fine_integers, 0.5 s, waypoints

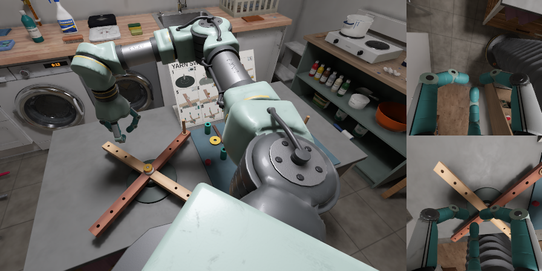R 495 -318 177, 0 0 -100, -98 -21 0, 21, tips 0 -19 133, 16 9 132, -16 9 132. L 381 318 295, 0 0 -100, 3 -100 0, 22, tips 0 19 133, 17 -10 133, -16 -9 133. Base. Head -61 47. Camera 65 -70 633, 33 -59 -73, -87 -49 0
49476,-31838,17694,-24458,19709,38,2093,0,-1856,13286,1604,939,13238,-1581,913,13237,38124,31835,29487,31398,424,-45,2226,0,1887,13276,1700,-963,13275,-1643,-950,13292,0,0,0,-10571,8196

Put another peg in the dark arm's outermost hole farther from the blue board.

33638,-46703,16244,-24865,19273,56,2114,0,-1873,13297,1555,905,13251,-1623,878,13263,38139,31827,29478,31393,420,-47,2237,0,1941,13313,1690,-950,13274,-1627,-1012,13324,10,12,2,-10568,8196
